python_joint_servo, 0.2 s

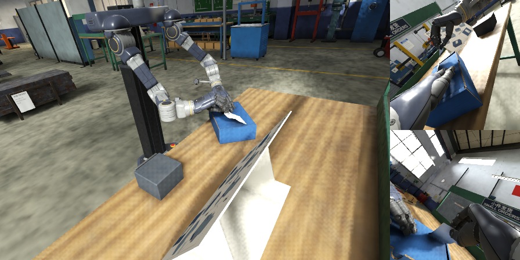R joints -2 36 45 66 -114 81 93, 637 -216 146, 60 54 -60, 44 40 80, 0, tips 15 42 123, 22 52 125, 4 53 126, -12 49 121, -28 49 109. L joints 22 46 -79 82 33 -42 14, 537 -66 35, 17 -17 -97, -69 69 -24, 30, tips 55 -104 74, 27 -143 97, 4 -155 100, -18 -145 97, -39 -121 88. Torso joints 576. Base. Camera 965 -902 521, -49 69 -53, 84 54 -8
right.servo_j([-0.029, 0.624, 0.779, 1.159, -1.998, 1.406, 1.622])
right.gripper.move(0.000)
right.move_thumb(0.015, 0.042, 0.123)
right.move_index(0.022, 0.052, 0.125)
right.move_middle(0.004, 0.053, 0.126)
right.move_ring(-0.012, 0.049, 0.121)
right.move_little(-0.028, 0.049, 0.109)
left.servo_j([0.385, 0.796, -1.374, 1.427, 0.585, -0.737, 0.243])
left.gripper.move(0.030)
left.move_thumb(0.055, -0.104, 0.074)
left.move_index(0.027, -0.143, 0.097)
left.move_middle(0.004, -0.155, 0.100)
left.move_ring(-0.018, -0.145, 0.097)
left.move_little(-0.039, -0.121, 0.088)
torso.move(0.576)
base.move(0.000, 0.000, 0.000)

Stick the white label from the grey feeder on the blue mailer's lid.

right.servo_j([-0.030, 0.635, 0.766, 1.157, -2.018, 1.395, 1.634])
right.gripper.move(0.001)
right.move_thumb(0.016, 0.057, 0.117)
right.move_index(0.020, 0.042, 0.121)
right.move_middle(0.005, 0.048, 0.123)
left.servo_j([0.364, 0.814, -1.374, 1.402, 0.616, -0.767, 0.240])
left.gripper.move(0.015)
left.move_index(0.027, -0.142, 0.099)
left.move_middle(0.005, -0.146, 0.110)
left.move_ring(-0.018, -0.143, 0.100)
left.move_little(-0.039, -0.123, 0.085)
